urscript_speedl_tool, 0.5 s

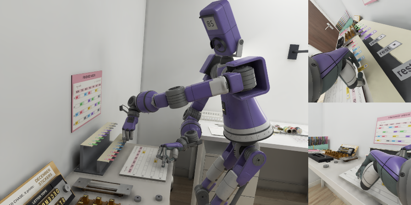R 78 481 943, -32 72 -62, -86 -49 -13, 0, tips 21 44 80, 18 45 124, 6 43 74, -10 40 66. L -110 461 1127, 0 100 -5, 13 5 99, 10, tips 17 -29 107, 18 -65 108, 6 -44 74, -10 -40 66. Base. Camera 519, 2 21 98, 100 -8 0

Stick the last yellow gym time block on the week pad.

speedl(in_tool([0.002, 0.000, 0.001, 0.00, 0.00, 0.00]), a=5) # right
rq_move(255) # right
set_thumb([0.000, 0.000, 0.000]) # right
set_index([0.000, 0.000, 0.000]) # right
set_middle([0.000, 0.000, 0.000]) # right
set_ring([0.000, 0.000, 0.000]) # right
speedl(in_tool([0.000, 0.000, 0.001, 0.00, 0.00, 0.00]), a=5) # left
rq_move(227) # left
set_thumb([0.000, 0.000, 0.000]) # left
set_index([0.000, 0.000, 0.000]) # left
set_middle([0.000, 0.000, 0.000]) # left
set_ring([0.000, 0.000, 0.000]) # left
set_base([0.000, 0.000, 0.000])
